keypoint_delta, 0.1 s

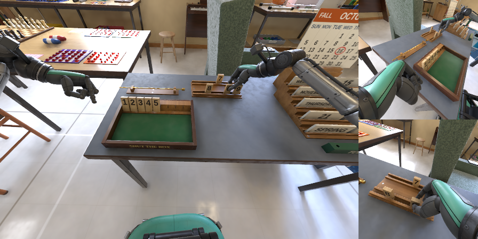R 248 329 477, -41 91 0, 2 1 100, 5, tips 15 32 124, 16 61 125, 6 43 74, -10 40 66, -21 39 59. L -308 302 329, 52 70 -49, -58 -13 -80, 0, tips 21 -44 81, 18 -48 125, 6 -43 74, -10 -40 66, -22 -39 60. Base. Head -5 33. Camera 386, 2 77 63, 100 -3 0

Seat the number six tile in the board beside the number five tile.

R500499500500500505500500495t500502500i501495500m500500500r500500500l500500500 L500500500t500500500i500500500m500500500r500500500l500500500 B500500500
